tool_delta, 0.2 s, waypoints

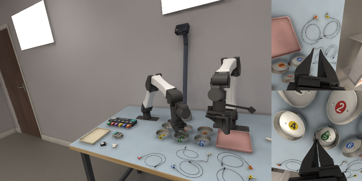R 177 513 889, 1 100 2, 100 -1 5, 4. L 375 425 676, -18 95 -24, -74 -30 -61, 19. Camera 1361, -3 24 97, 99 14 0

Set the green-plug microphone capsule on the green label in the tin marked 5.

R507504499499495462498 L500500500500500500499
